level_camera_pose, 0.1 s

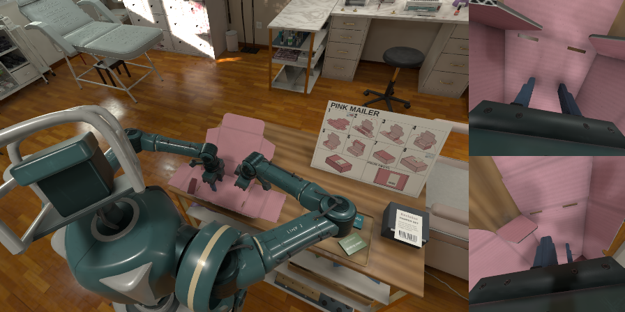R -54 814 578, -26 92 30, -46 15 -87, 0. L -169 882 625, 0 100 0, 42 0 91, 46. Base. Camera 897, -8 74 66, 99 10 0
R486703395474592530454515413000 L458720406500600500542500591046 B500500500

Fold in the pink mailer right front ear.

R486701382473594522455508411000 L458723406500600501542499591046
